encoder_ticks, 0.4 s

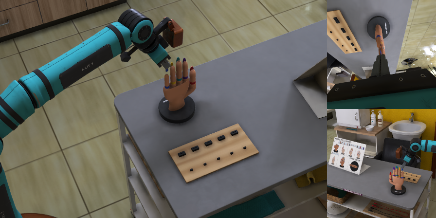R joints -33 -2 89 -5 68 10, 627 352 246, 39 17 -91, -40 92 0, 0. Camera 502 -905 1480, 6 65 -75, 99 -13 -4
1670,2026,3057,1996,2825,2165,0

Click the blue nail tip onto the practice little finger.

1665,2024,3068,1997,2819,2170,0
